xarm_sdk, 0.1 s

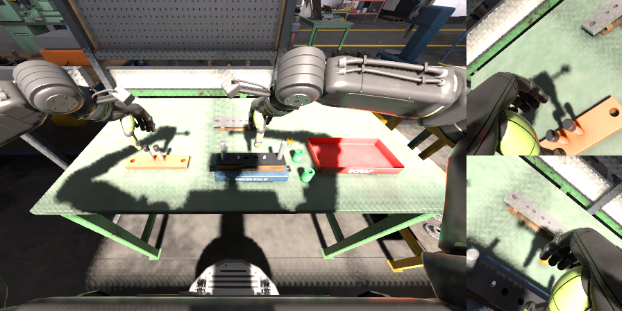R 446 -61 151, 0 8 -100, 100 6 0, 59, tips 15 9 124, 21 83 125, 4 84 125, -12 84 122, -27 87 109. L 459 269 128, 0 -7 -100, -100 5 0, 66, tips 15 -6 124, 21 -87 126, 4 -87 125, -12 -88 122, -28 -89 109. Base. Head 0 48. Camera 100 2 441, 67 0 -74, 0 -100 0
right.set_servo_cartesian([446.5, -60.8, 150.7, 179.8, -4.5, 93.7])
right.set_gripper_position(525)
right.move_thumb(15.1, 9.3, 124.0)
right.move_index(21.5, 83.5, 125.2)
right.move_middle(3.6, 83.8, 125.3)
right.move_ring(-12.3, 84.3, 122.0)
right.move_little(-27.4, 86.7, 109.2)
left.set_servo_cartesian([459.0, 269.3, 128.5, 180.0, -4.3, -93.0])
left.set_gripper_position(581)
left.move_thumb(15.2, -6.4, 124.1)
left.move_index(21.1, -86.9, 125.7)
left.move_middle(3.8, -87.1, 125.2)
left.move_ring(-12.4, -87.6, 121.6)
left.move_little(-27.5, -88.8, 109.4)
base.move(0.0, 0.0, 0.0)
head.move(0.1, 47.9)

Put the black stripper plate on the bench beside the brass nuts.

right.set_servo_cartesian([430.3, -55.7, 121.8, 180.3, -4.9, 93.7])
right.set_gripper_position(527)
right.move_thumb(15.1, 9.4, 124.0)
right.move_index(21.4, 83.6, 125.2)
right.move_middle(3.8, 84.6, 125.2)
right.move_ring(-12.2, 84.5, 122.0)
right.move_little(-27.0, 86.1, 108.9)
left.set_servo_cartesian([459.4, 269.0, 128.1, 180.0, -4.2, -93.0])
left.move_thumb(15.2, -6.7, 124.1)
left.move_index(21.1, -86.7, 125.7)
left.move_middle(3.7, -87.6, 125.1)
left.move_ring(-12.4, -87.4, 121.6)
left.move_little(-27.4, -88.8, 109.4)
base.move(-0.1, 0.2, 0.0)
head.move(0.0, 47.8)
